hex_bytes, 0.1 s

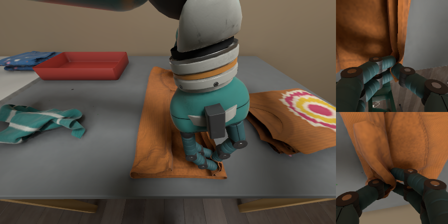R 54 169 422, -12 89 44, -99 -13 -1, 0, tips 0 -8 146, 12 5 146, -12 6 147. L 79 198 85, 28 95 -15, 96 -28 1, 0, tips 0 7 145, 12 -3 146, -12 -3 148. Base. Head 0 45. Camera 1046, 0 71 71, 100 0 0

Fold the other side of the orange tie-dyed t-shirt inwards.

8108298217FF7F27FEFFF8008008008008008008008008008027E68047C8800808FFF800800800800800800800800800800800800800800
